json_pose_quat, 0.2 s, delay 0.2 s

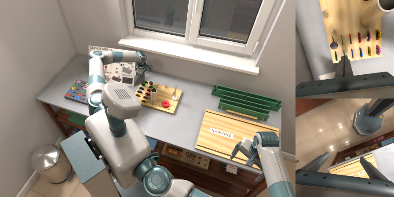R 470 -392 333, 0 0 -100, 0 100 0, 128. L 570 585 76, 0 0 -100, -86 -51 0, 1. Base. Camera -101 -451 1330, 36 53 -77, 80 -60 -4
{"right": {"position": [0.470, -0.392, 0.333], "rotation": [0.001, 0.000, -1.000, 0.000], "gripper": 0.128}, "left": {"position": [0.570, 0.585, 0.076], "rotation": [0.000, 0.868, -0.496, -0.001], "gripper": 0.001}, "base": [0.000, 0.000, 0.000]}

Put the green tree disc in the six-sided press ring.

{"right": {"position": [0.469, -0.393, 0.333]}, "left": {"position": [0.490, 0.621, 0.113], "rotation": [0.074, 0.747, -0.658, -0.069], "gripper": 0.000}}
